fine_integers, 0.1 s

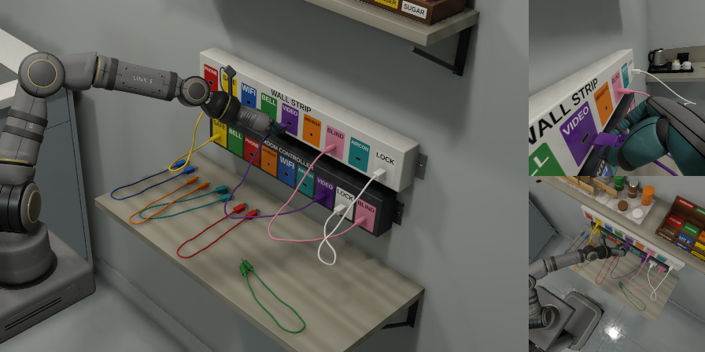R 629 -180 280, 80 1 -60, -1 -100 -2, 7, tips 13 26 104, 13 53 106, 6 37 53. Base. Camera -462 -1205 1139, 60 58 -55, 71 -70 3
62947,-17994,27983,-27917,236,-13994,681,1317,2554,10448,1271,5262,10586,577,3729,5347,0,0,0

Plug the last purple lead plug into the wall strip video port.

63937,-17999,27953,-27895,284,-13901,0,1392,3305,10244,1392,4419,10365,575,3734,5368,16,-1,0
